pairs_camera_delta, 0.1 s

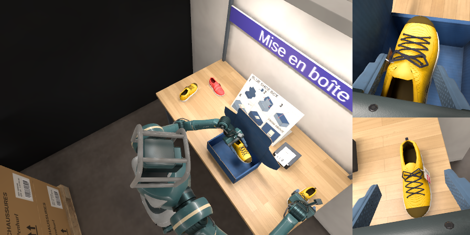R 682 434 1087, 64 2 77, 54 70 -47, 92. L 386 188 1239, 55 76 36, -81 59 -1, 68. Base. Camera 1352, -10 -52 -85

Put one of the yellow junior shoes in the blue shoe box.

R: position x=+0 y=+0 z=+0 rotation rx=+0.0 ry=+0.2 rz=+0.0 | L: position x=+0 y=+1 z=+1 rotation rx=-0.1 ry=+0.0 rz=+0.0 grip=-10 | base forward=+0 left=+0 turn_left=+0.0
